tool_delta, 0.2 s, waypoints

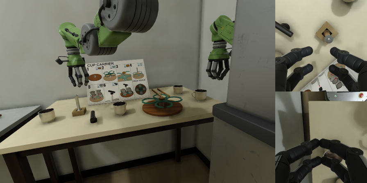R 416 137 683, 0 100 0, -98 0 -22, 0, tips 18 -9 145, 18 4 144, -18 6 144, -18 -6 144. L -317 112 673, 2 100 -1, -79 2 61, 30, tips 18 23 146, 18 -23 146, -18 -23 147, -18 23 146. Base. Camera 1080, -2 26 97, 100 8 0

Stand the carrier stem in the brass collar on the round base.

R500500500500500500504t500497502i500507503m500505502r500495502 L511518512498500490499m500500499r500500500 B500500500
